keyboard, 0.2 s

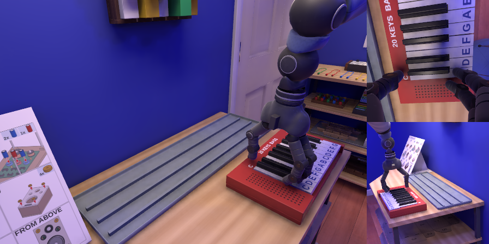R 221 369 504, -4 100 4, 62 5 -79, 96, tips 0 -63 177, 15 62 178, -15 50 178. Base. Camera 438, -1 43 90, 100 3 0

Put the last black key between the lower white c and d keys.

> z10 thumb 0 2 0 index 0 3 0 middle 0 1 0
